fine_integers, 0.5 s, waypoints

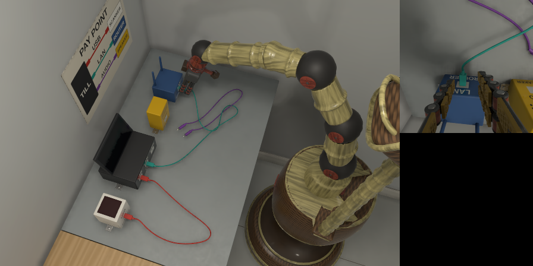R 686 -95 97, 30 -5 -95, -18 98 -11, 42. Camera 234 709 1408, 21 -42 -88, -90 -43 -1
68601,-9463,9695,-2816,28314,-1159,4169

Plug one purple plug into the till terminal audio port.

64887,-3619,13637,-7204,23558,-3131,4172
